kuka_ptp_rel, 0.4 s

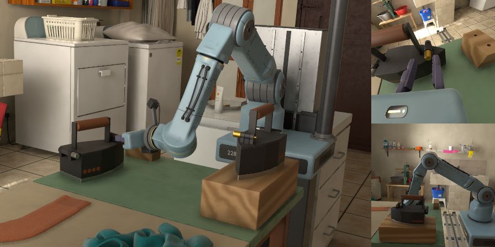R joints -4 55 -13 108 -99 87 -46, 500 -234 106, -24 -96 -17, -97 24 1, 33. Torso joints 520. Base. Camera 1660 542 467, -87 -45 -22, -47 88 6

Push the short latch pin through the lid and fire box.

PTP_REL {A1 -4.92, A2 -6.90, A3 0.31, A4 0.50, A5 2.31, A6 6.06, A7 -8.48}
GRIP(72.0)
